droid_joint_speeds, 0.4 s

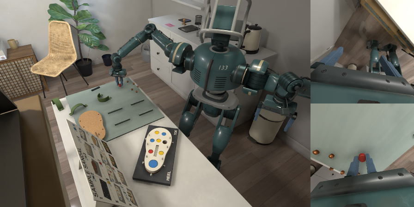R joints 60 120 -93 94 104 -60 -54, 150 -657 42, 1 0 -100, 40 -91 0, 21. L joints 105 90 -72 135 114 -113 50, 258 343 252, 0 0 -100, 0 -100 0, 110. Torso joints 351. Base. Camera 1044 278 876, -64 -44 -63, -55 83 -2

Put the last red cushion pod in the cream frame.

[-0.05, 0.06, 0.32, 0.57, -0.21, -0.16, 0.63, 0.83, -0.01, 0.00, -0.01, 0.01, -0.01, 0.01, 0.00, 0.00, 0.003, 0.000, 0.000, 0.000]
